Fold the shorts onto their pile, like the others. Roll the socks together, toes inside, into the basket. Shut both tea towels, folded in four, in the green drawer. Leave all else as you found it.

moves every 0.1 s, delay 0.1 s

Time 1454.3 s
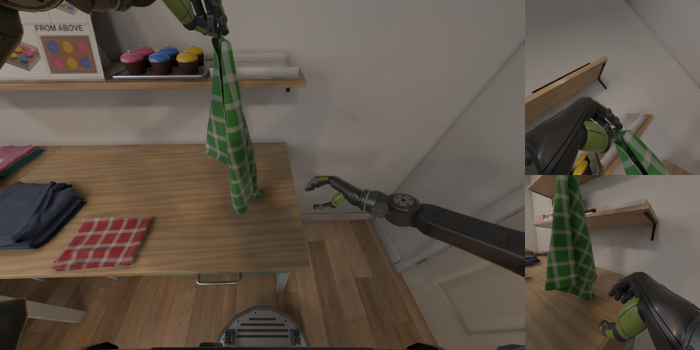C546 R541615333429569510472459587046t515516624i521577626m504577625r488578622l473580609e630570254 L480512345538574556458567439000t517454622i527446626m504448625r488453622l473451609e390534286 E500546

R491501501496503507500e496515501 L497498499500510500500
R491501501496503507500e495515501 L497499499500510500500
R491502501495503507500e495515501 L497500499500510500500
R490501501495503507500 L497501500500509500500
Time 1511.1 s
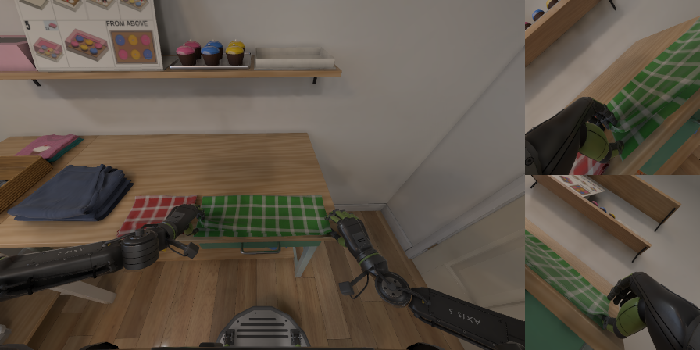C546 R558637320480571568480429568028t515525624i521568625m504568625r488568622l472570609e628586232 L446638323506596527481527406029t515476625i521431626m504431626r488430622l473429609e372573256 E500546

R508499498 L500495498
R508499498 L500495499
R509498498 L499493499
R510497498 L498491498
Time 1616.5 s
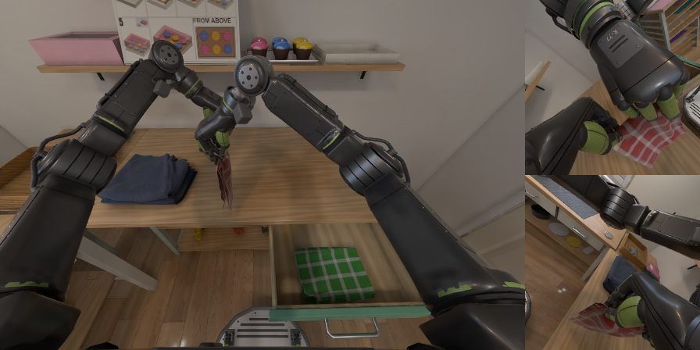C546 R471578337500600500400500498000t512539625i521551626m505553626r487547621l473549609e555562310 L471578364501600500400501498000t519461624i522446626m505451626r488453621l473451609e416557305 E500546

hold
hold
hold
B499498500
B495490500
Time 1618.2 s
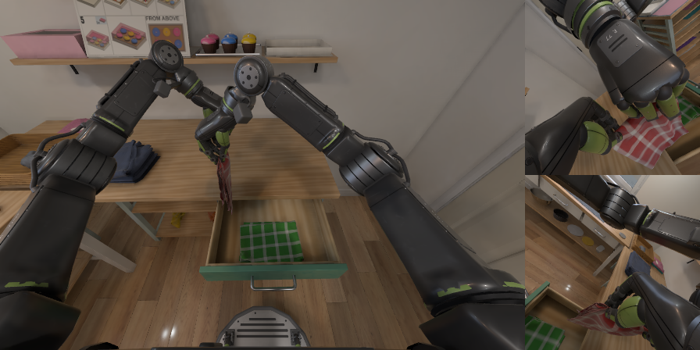C546 R471577337500600500400500498000t512539625i521551626m505553626r487547621l473549609e552562312 L470577365500600500400500498000t519461624i522446626m505451626r488453621l473451609e413557307 E500546

B489477500
B494488500
L497500500
hold
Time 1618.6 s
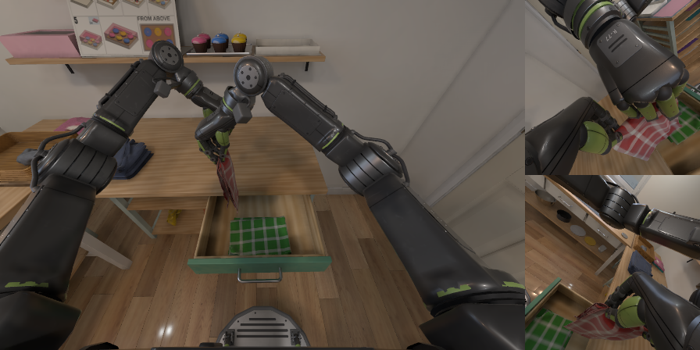C546 R471577337500600500400500498000t512539625i521551626m505553626r487547621l473549609e553562311 L470578365500600500400500498000t519461624i522446626m505451626r488453621l473451609e415557306 E500546

R498499498
hold
hold
hold
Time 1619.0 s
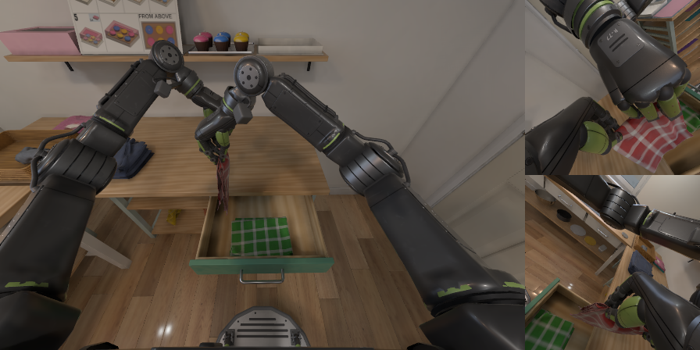C546 R472578336500600500400500498000t512539625i521551626m505553626r487547621l473549609e556562310 L471578364500600500400500498000t519461624i522446626m505451626r488453621l473451609e417557305 E500546

hold
hold
hold
R501499498 L501499498
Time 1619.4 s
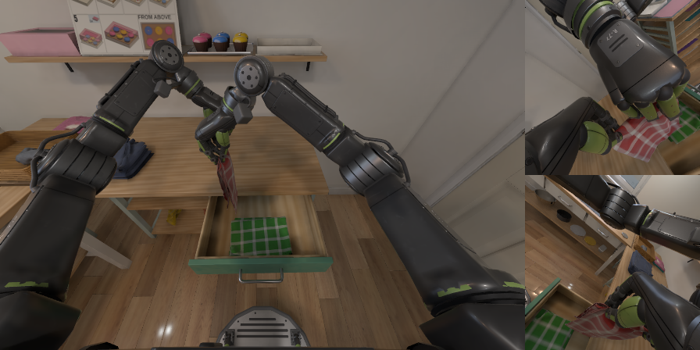C546 R471578337500600500400500498000t512539625i521551626m505553626r487547621l473549609e555563311 L471578365500600500400500498000t519461624i522446626m505451626r488453621l473451609e416557306 E500546

R501499495 L502499495
R501500492 L501499491
R501500490 L501500490
R500500490 L500501490500501500500
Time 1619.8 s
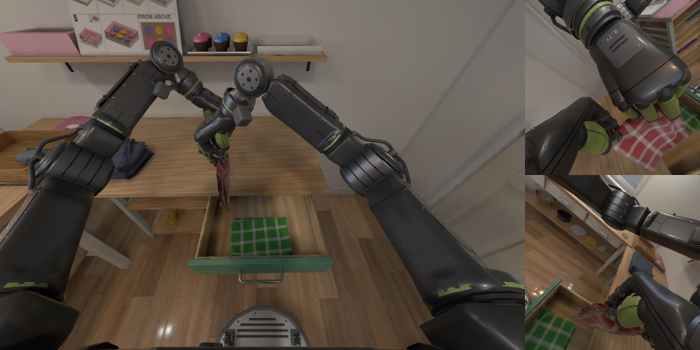C546 R471578335500600500400500498000t512539625i521551626m505553626r487547621l473549609e556563310 L471578363500600500400500498000t519461624i522446626m505451626r488453621l473451609e415558305 E500546

R499502490 L500501489
R499503489 L500502488
R500503488 L499503488
R500503487 L499503488
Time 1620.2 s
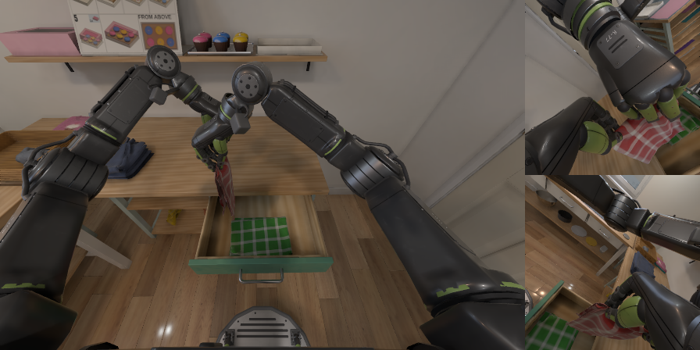C546 R471579330500600500400500498000t512539625i521551626m505553626r487547621l473549609e557565310 L470579358500600500400500499000t519461624i522446626m505451626r488453621l473451609e412560303 E500546

R499503487 L499502487
R499503488 L500503487
R499503488 L500503488
R499503488 L499503488
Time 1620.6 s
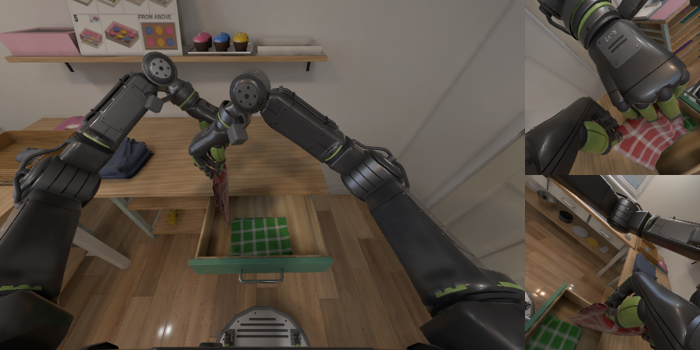C546 R470581326500600500400500498000t512539625i521551626m505553626r487547621l473549609e557567310 L470581354500600500400500499000t519461624i522446626m505451626r488453621l473451609e408563301 E500546

R500503488 L499503488
R500503488 L499503488
R499503488 L499503488
R499503488 L499503488
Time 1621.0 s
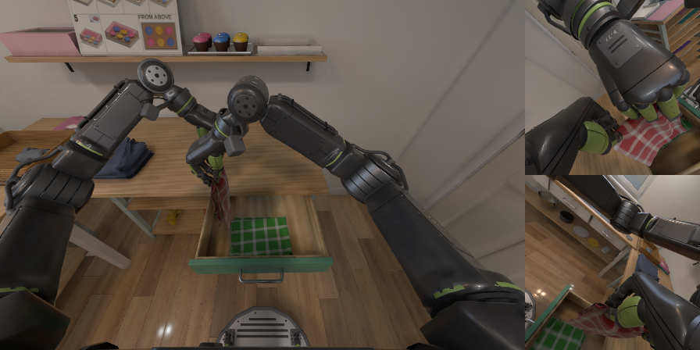C546 R469583321500600500400500498000t512539625i521551626m505553626r487547621l473549609e558568310 L469583349500600500400500499000t519461624i522446626m505451626r488453621l473451609e404565298 E500546

R499503488 L499503488
R499503488 L499503488
R498505491 L498506491
R498508494 L498508494
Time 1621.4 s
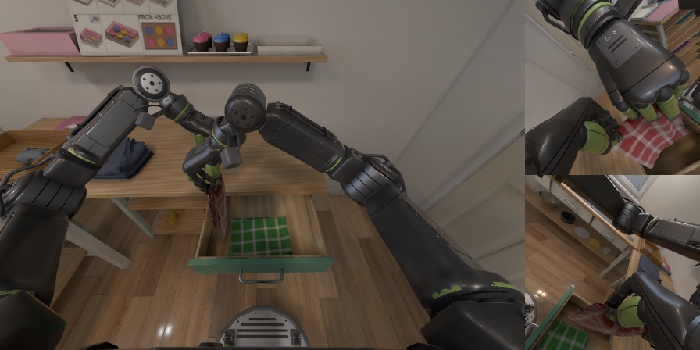C546 R468585316500600500400500498000t512539625i521551626m505553626r487547621l473549609e558570309 L468585344500600500400500499000t519461624i522446626m505451626r488453621l473451609e401567296 E500546

R497510496 L497509496
R497510497 L497509497
R497509496 L498509497
R498509495 L498509496
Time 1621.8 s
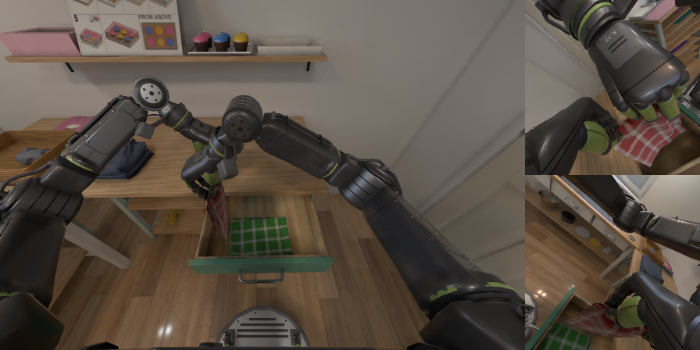C546 R466589315500600500400500498000t512539625i521551626m505553626r487547621l473549609e557573309 L466589343500600500400500499000t519461624i522446626m505451626r488453621l473451609e399569294 E500546

R498509495 L497509495
R497509496 L497509496e495500496
R497509496 L497509496e495500496
R497509497 L497509496e497505496
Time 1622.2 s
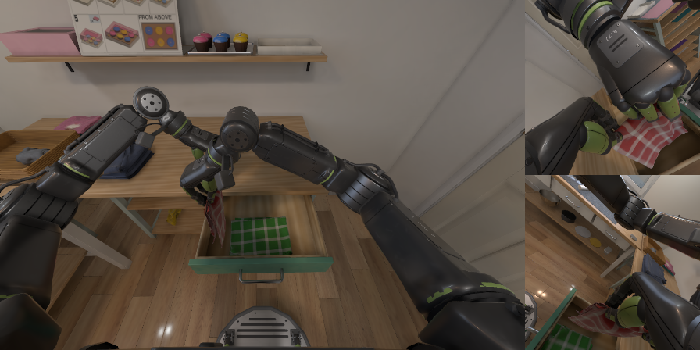C546 R465594314500600500400500498000t512539625i521551626m505553626r487547621l473549609e557575308 L465594342500600500400500499000t519461624i522446626m505451626r488453621l473451609e396571292 E500546

R498509497 L498509497e499507497
R499510498 L500509499e500506498
R500510499 L500510499e499503498
R501510499 L500510499e499503498
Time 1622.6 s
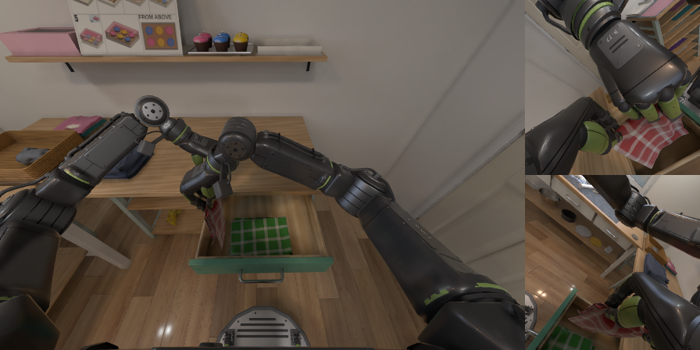C546 R464598313500600500400500498000t512539625i521551626m505553626r487547621l473549609e557578308 L464598341500600500400500499000t519461624i522446626m505451626r488453621l473451609e395573290 E500546

R500510499 L500510499
R500510499 L500510499
R499509499 L499509499
R500509499 L499508499
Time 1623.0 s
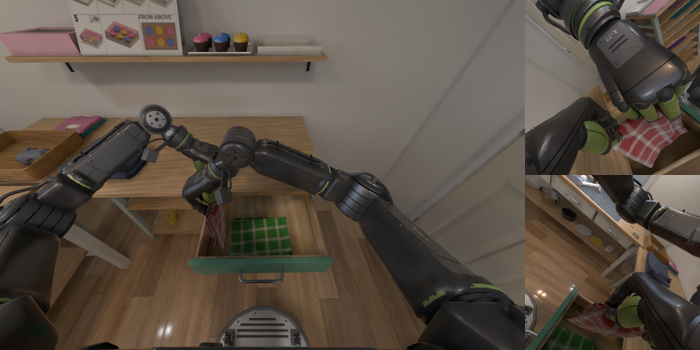C546 R463604313500600500400500498000t512539625i521551626m505553626r487547621l473549609e557581306 L463604341500600500400500499000t519461624i522446626m505451626r488453621l473451609e394575288 E500546

L500505499
R501501499
hold
hold
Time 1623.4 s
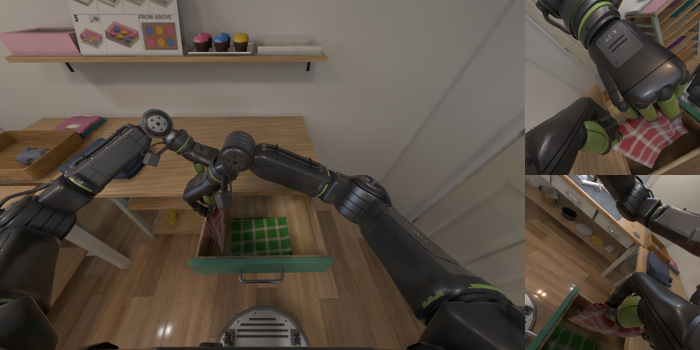C546 R463605313500600500400500498000t512539625i521551626m505553626r487547621l473549609e557582306 L463605341500600500400500499000t519461624i522446626m505451626r488453621l473451609e394576288 E500546

hold
hold
hold
hold
hold
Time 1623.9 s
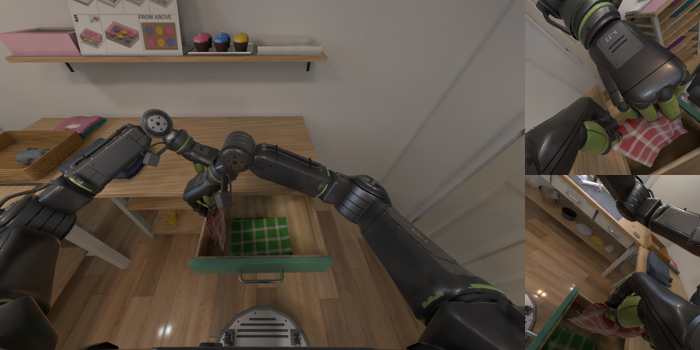C546 R463605313500600500400500498000t512539625i521551626m505553626r487547621l473549609e557582306 L463605341500600500400500499000t519461624i522446626m505451626r488453621l473451609e394576288 E500546

hold
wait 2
R503504499 L504503499
R505509499 L506508499
R507511499 L506511499
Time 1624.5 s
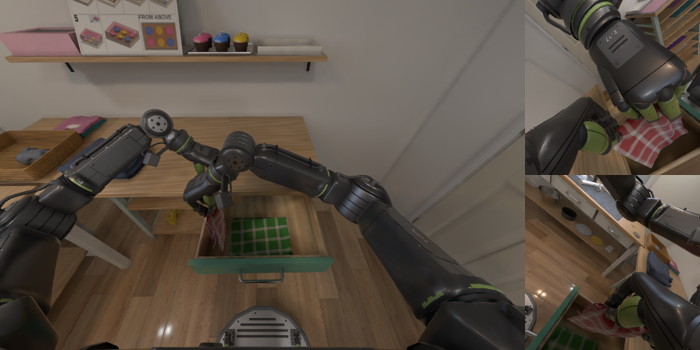C546 R463606313500600500400500498000t512539625i521551626m505553626r487547621l473549609e557582306 L463606341500600500400500499000t519461624i522446626m505451626r488453621l473451609e395576288 E500546

R507511499500501501500 L506511499
R506511499 L506511499
R506511499 L506511499
R506511499 L505511499500499500500
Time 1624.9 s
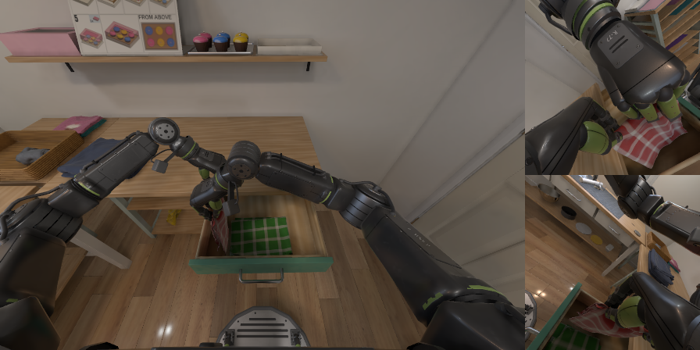C546 R465611313499600500400499499000t512539625i521551626m505553626r487547621l473549609e560586304 L465611341500600500400500499000t519461624i522446626m505451626r488453621l473451609e395579288 E500546

R506510499 L506510499
R507509498 L507509499500500501500
R508509499501500501500 L508509499
R509509500 L509508499500500501500
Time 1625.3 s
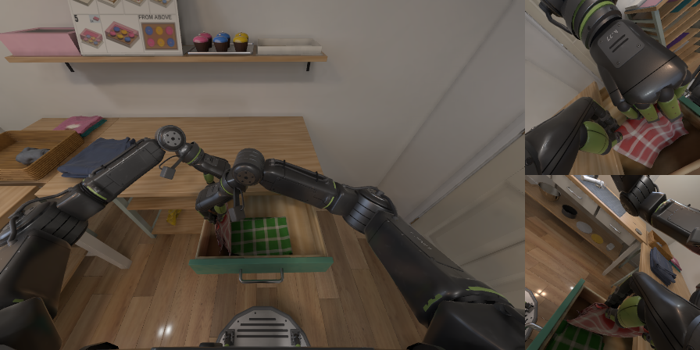C546 R468616313499600500400499499000t512539625i521551626m505553626r487547621l473549609e563589303 L467616341500600500400500498000t519461624i522446626m505451626r488453621l473451609e397581288 E500546

R509508499500500501500 L509508499
R509508499 L509508499500500502500
R509508499500500501500 L509508499
R509508499500500502500 L509508499
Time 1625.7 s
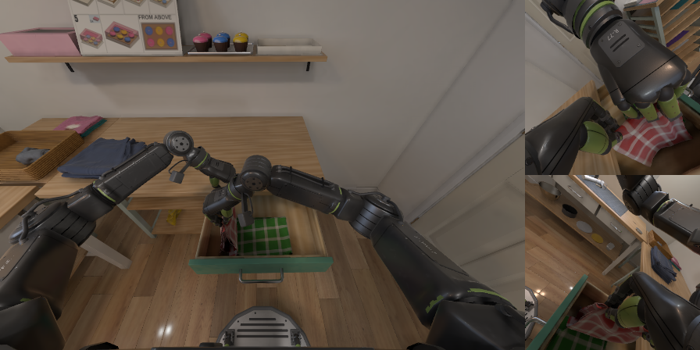C546 R471620313498600500400498499000t512539625i521551626m505553626r487547621l473549609e567592301 L471620341498600499400498498000t519461624i522446626m505451626r488453621l473451609e399583289 E500546

R509509499 L509508499500500501500
R509508499500500501500 L509508499500500502500
R510508499500500501500 L510507499
R511507499500500502500 L510507499500500501500
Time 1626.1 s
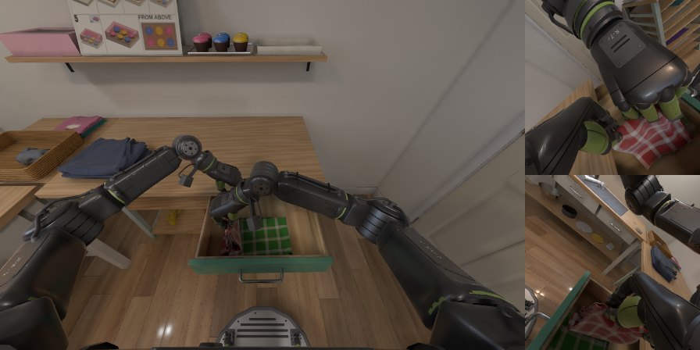C546 R474624313496600500400496499000t512539625i521551626m505553626r487547621l473549609e571594299 L474624341496600499400496499000t519461624i522446626m505451626r488453621l473451609e402584291 E500546

R511507499 L510507499501500502500
R510507499500500501500 L511507499
R510508499500500501500 L511507499500500501500
R510508500500500502500 L510508499500500501500
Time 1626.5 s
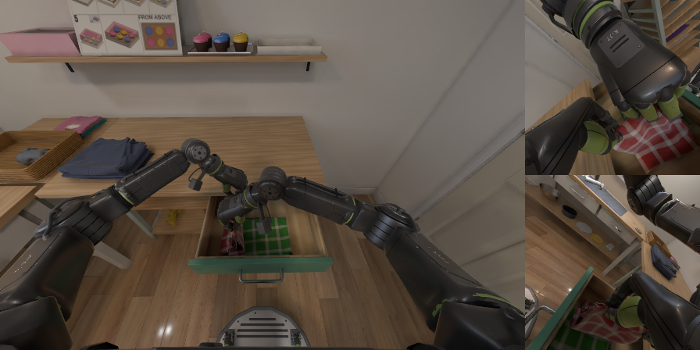C546 R479628313494600500400494499000t512539625i521551626m505553626r487547621l473549609e577597295 L479628342494600500400494499000t519461624i522446626m505451626r488453621l473451609e406586292 E500546

R510507500500500502500 L510507499500500502500
R511507499 L510507499
R511508499500500501500 L510507499500500501500
R510508499500500502500 L510508499500500501500
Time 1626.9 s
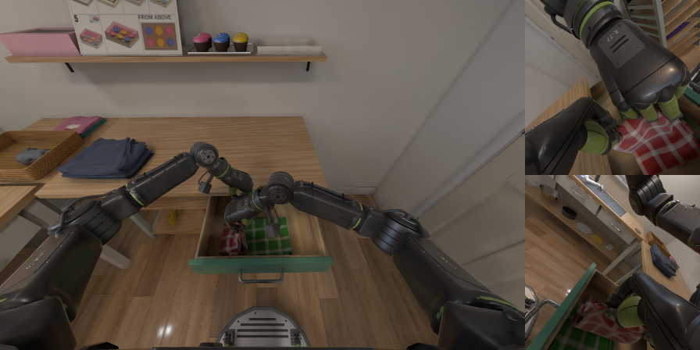C546 R483632314492600500400492499000t512539625i521551626m505553626r487547621l473549609e580598293 L482632342492600500400492499000t519461624i522446626m505451626r488453621l473451609e408587293 E500546

R510508499 L510507500500500502500
R510507499500500501500e511500495 L510507500
R510508499500500502500 L510507499501500501500
R510508499 L510507499501500502500
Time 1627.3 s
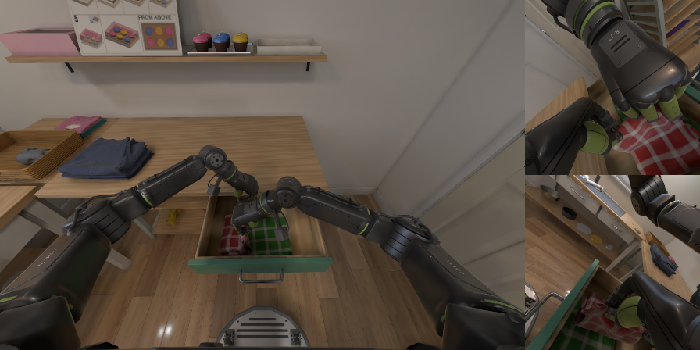C546 R487635314489599500401489499000t512539625i521551626m505553626r487547621l473549609e585600290 L486635342490599499401490499000t519461624i522446626m505451626r488453621l473451609e412589295 E500546

R510507499500500501500 L510507499
R510507500500500502500 L510507499500500502500
R510507499 L510507499
R510507499500500502500 L509506500500500502500
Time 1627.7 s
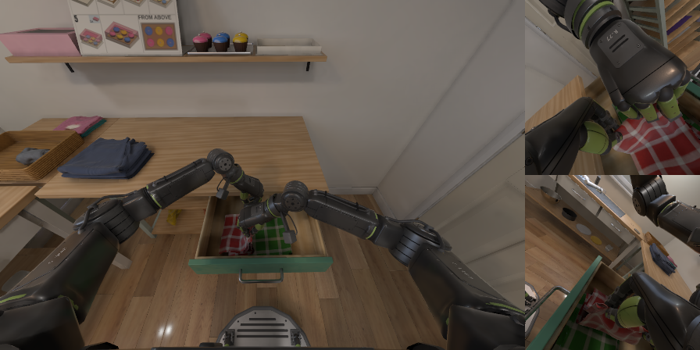C546 R491639314487599500401487499000t512539625i521551626m505553626r487547621l473549609e589601287 L490639342487599500401487499000t519461624i522446626m505451626r488453621l473451609e416590296 E500546

R509506499 L509506499
R510507500500500502500 L510506499500500502500
R509507500500500502500 L510507499500500502500
R510507500500500502500 L509506500501500502500
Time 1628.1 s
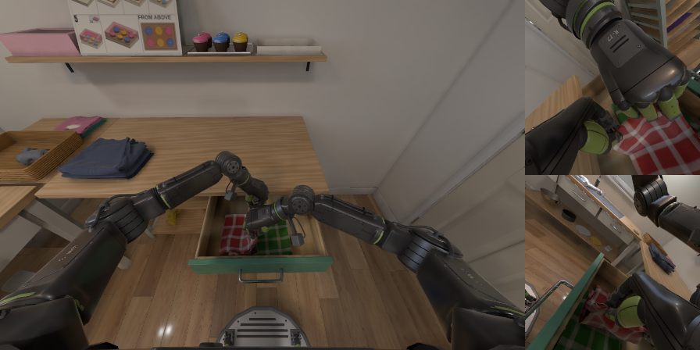C546 R495642314484599500401484499000t512539625i521551626m505553626r487547621l473549609e593602283 L494642342484599499401484499000t519461624i522446626m505451626r488453621l473451609e420591298 E500546

R510507499500500502500 L509506500501500502500e510498505
R509506499 L509506499500499502500
R509506499500500502500 L510506499500500502500
R509507499500500502500 L510507499500500502500
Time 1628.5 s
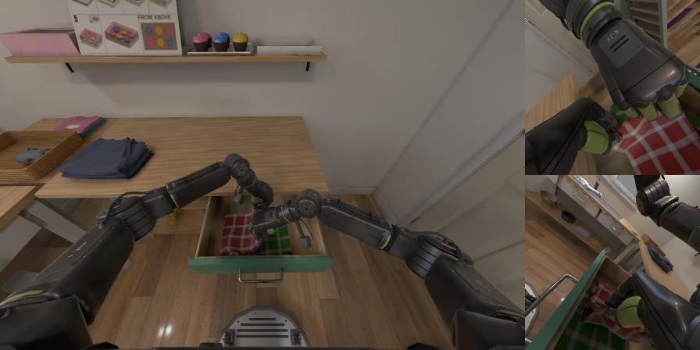C546 R499645314481598500402481499000t512539625i521551626m505553626r487547621l473549609e596602280 L498645342481598500402481498000t519461624i522446626m505451626r488453621l473451609e424591299 E500546

R510507499500500502500 L509507499500500502500
R510507499500500502500 L509507499
R509507499500500502500 L510506499500500502500
R510506500500500502500 L510505500
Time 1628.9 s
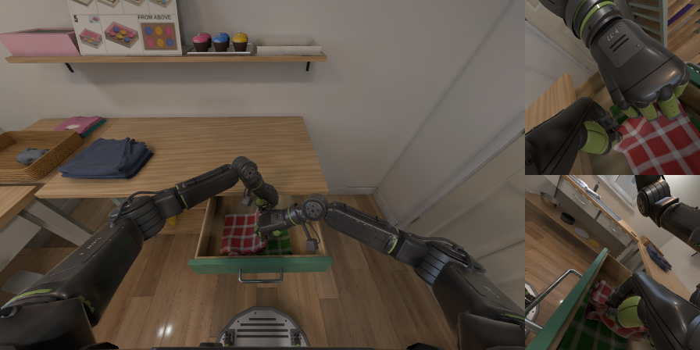C546 R503649314478598500402478499000t512539625i521551626m505553626r487547621l473549609e599603276 L502649342478598499402478499000t519461624i522446626m505451626r488453621l473451609e430592300 E500546

R511504500500500502500 L511504500501500502500
R507502499 L507502499
hold
hold
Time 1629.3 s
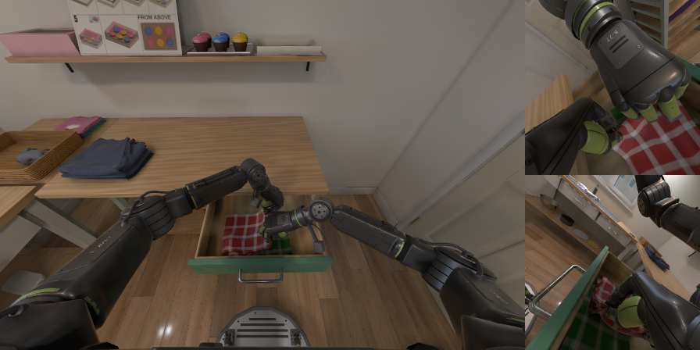C546 R507651314475597500403475499000t512539625i521551626m505554626r487547621l473549609e602603273 L507651342475597500403475498000t519461624i522446626m505451626r488453621l473451609e434592301 E500546

hold
hold
L499499499
R498499499 L498500499
